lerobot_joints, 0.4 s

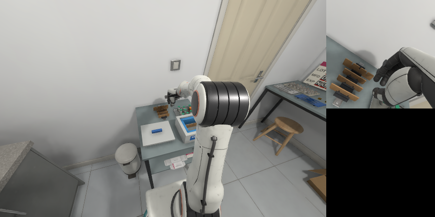R joints 17 15 107 37 21 -57, 708 -120 138, 15 1 -99, 99 -1 15, 14, tips 21 49 177, 34 84 178, 9 84 178, -14 57 94, -30 55 84. Torso joints 494. Base. Camera 23 134 710, 73 -20 -65, -26 -97 0
{"j1.pos": 16.7, "j2.pos": 14.5, "j3.pos": 107.1, "j4.pos": 36.6, "j5.pos": 21.1, "j6.pos": -57.0, "grip.pos": 10, "thumb_x.pos": 20.9, "thumb_y.pos": 49.0, "thumb_z.pos": 176.7, "index_x.pos": 33.6, "index_y.pos": 84.2, "index_z.pos": 178.3, "middle_x.pos": 8.8, "middle_y.pos": 84.1, "middle_z.pos": 177.9, "ring_x.pos": -13.9, "ring_y.pos": 57.2, "ring_z.pos": 93.8, "little_x.pos": -30.3, "little_y.pos": 55.3, "little_z.pos": 84.2, "t1.pos": 494.3, "forward.pos": 0.0, "left.pos": 0.0, "turn_left.pos": 0.0}

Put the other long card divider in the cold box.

{"j1.pos": 9.2, "j2.pos": 27.7, "j3.pos": 87.4, "j4.pos": 7.8, "j5.pos": 30.0, "j6.pos": -28.8, "grip.pos": 10, "thumb_x.pos": 21.0, "thumb_y.pos": 48.9, "thumb_z.pos": 176.7, "index_x.pos": 33.6, "index_y.pos": 84.3, "index_z.pos": 177.6, "middle_x.pos": 8.8, "middle_y.pos": 84.1, "middle_z.pos": 177.9, "ring_x.pos": -13.9, "ring_y.pos": 57.3, "ring_z.pos": 94.0, "little_x.pos": -30.0, "little_y.pos": 55.3, "little_z.pos": 83.9, "t1.pos": 494.2, "forward.pos": -0.1, "left.pos": 0.0, "turn_left.pos": 0.0}
